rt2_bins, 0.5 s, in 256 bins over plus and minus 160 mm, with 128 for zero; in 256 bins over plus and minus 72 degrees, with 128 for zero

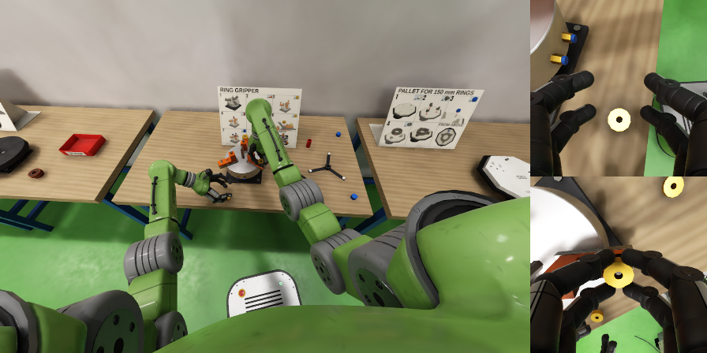R 588 -98 138, 0 -1 -100, -76 -65 1, 5, tips 18 -10 146, 18 10 146, -18 11 146, -18 -11 146. L 510 71 72, -6 -75 -66, -100 8 0, 46, tips 18 31 147, 18 -31 147, -18 -31 147, -18 31 147. Base. Camera 104 -14 745, 55 -12 -83, -21 -98 0

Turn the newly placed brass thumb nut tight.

0 128 128 128 128 128 67 255 128 127 129 128 129 129 128 129 129 128 127 129 128 128 128 128 128 128 162 128 128 128 128 128 128 128 128 128 128 128 128 128 128 128
